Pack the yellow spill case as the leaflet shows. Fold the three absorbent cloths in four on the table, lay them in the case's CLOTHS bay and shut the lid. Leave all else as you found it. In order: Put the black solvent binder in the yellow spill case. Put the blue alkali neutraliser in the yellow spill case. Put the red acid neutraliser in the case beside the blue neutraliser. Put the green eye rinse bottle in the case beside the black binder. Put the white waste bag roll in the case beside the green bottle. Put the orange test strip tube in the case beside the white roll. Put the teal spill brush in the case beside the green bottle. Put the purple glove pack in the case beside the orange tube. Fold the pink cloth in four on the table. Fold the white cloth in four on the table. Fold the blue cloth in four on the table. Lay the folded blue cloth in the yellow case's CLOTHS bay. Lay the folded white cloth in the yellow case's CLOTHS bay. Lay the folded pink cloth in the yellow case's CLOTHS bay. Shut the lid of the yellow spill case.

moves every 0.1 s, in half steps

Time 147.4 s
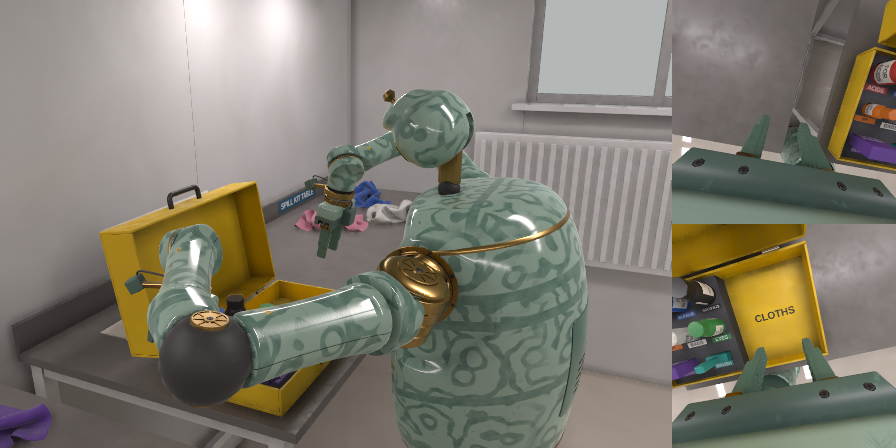C516 R492610579481598509544500590050e559546618 L434618461481598509543500590039e463567385

B500489502
B500485502
B500481502
B500478502
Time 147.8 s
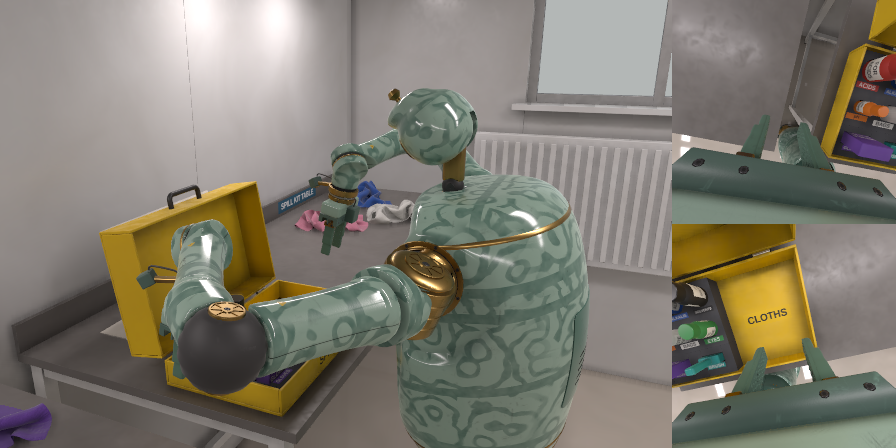C516 R495610585481598509543500590050e561546624 L437618466481598509543500591039e466567390

B500474503
B500470504
B500467504
B500464504
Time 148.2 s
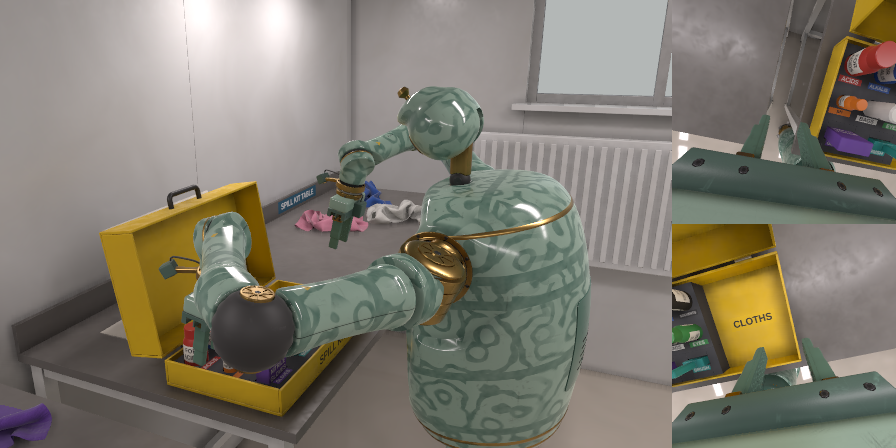C516 R500610597481598509542500591050e566546635 L443618477481598509542500591039e473567401

B500461505
B500457505
B500455505
B500452506
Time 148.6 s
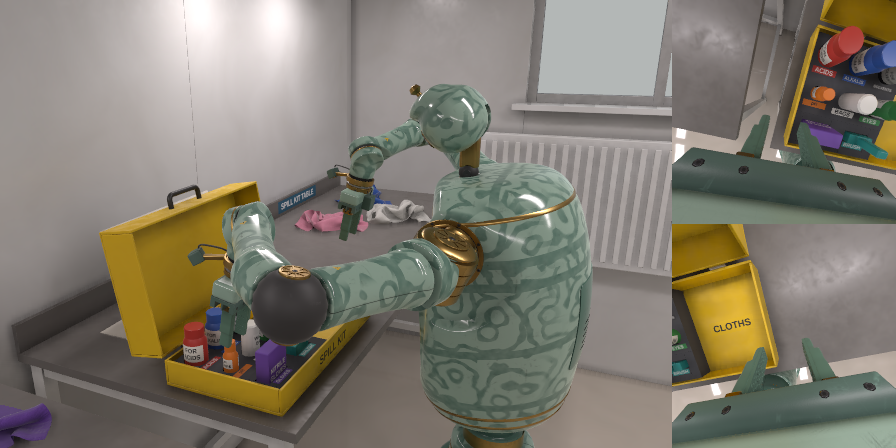C516 R506610613481598509541500591050e571546651 L452618492481598508540500592039e482567416

B500449506
B500446506
B500445506
B500442507
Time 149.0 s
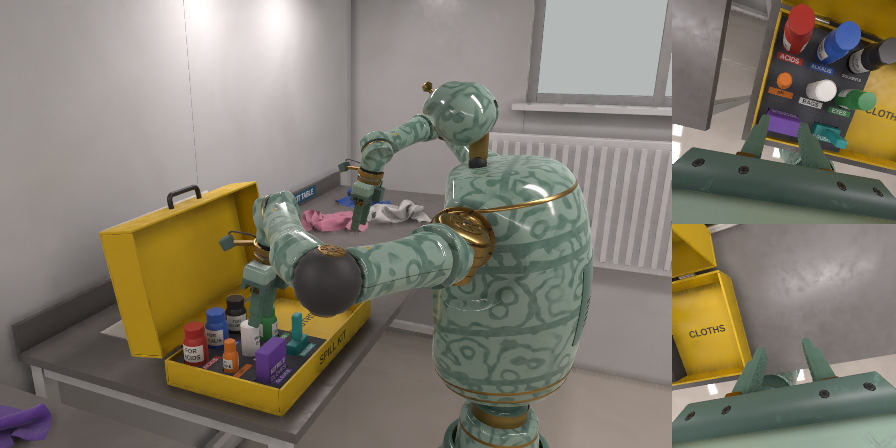C516 R514610632481598508539500592050e578546672 L462618511480598508538500592039e494567435

B500441507
B500440507
B501437508
B501436508
